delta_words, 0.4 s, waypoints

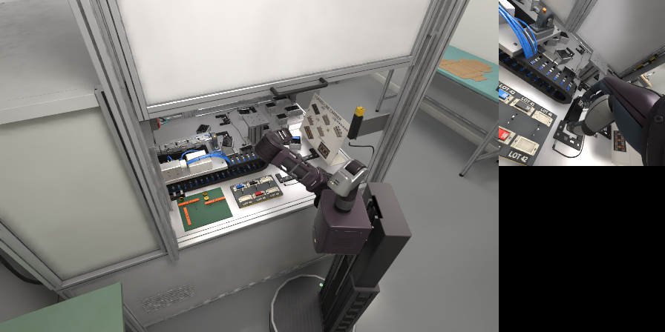R 120 977 1133, -1 100 1, -28 -1 96, 28, tips 13 11 105, 13 66 105, 5 38 53, -9 36 47, -18 35 43. Base. Camera 1252, 0 69 72, 100 0 0

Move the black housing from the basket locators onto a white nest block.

R right 6 up 1 away 2 tipaway 0 close 15t502517498i501484497m500500501r500500500l500500500 B514505512
